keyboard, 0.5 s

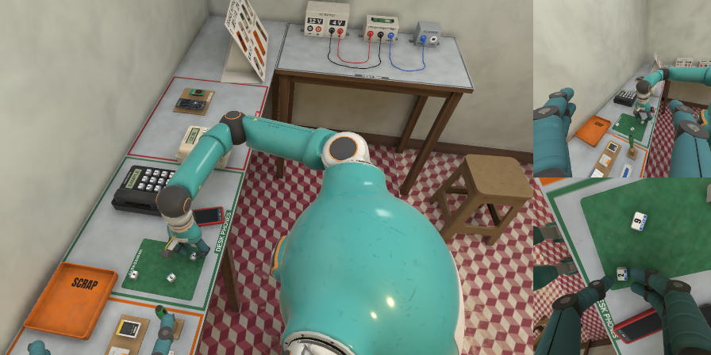R -201 836 427, 0 100 0, -93 0 37, 22, tips 0 -20 145, 12 19 146, -12 19 146. L -199 457 110, -31 17 93, 95 14 29, 126, tips 0 75 145, 12 -74 147, -12 -74 147. Base. Camera 879, 0 77 64, 100 0 0

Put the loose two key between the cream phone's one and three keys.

R> f18
